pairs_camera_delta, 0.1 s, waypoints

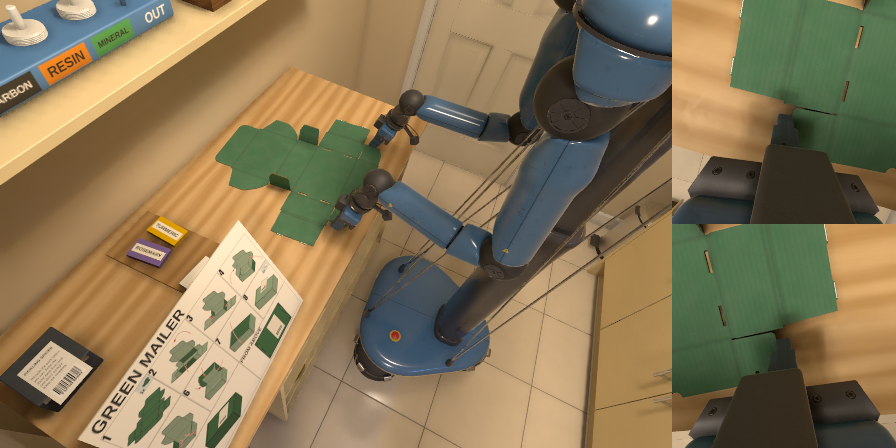R 130 -274 1265, -41 36 84, 39 -76 52, 0. L 2 2 1060, -45 44 78, 31 -74 60, 0. Base. Camera 889, 9 -57 -82

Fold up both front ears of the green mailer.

R: position x=-4 y=+3 z=-11 rotation rx=-1.9 ry=-0.1 rz=+0.7 grip=+1 | L: position x=+0 y=-11 z=+0 rotation rx=+1.6 ry=-0.1 rz=-0.7 grip=+1 | base forward=-1 left=+0 turn_left=+0.0
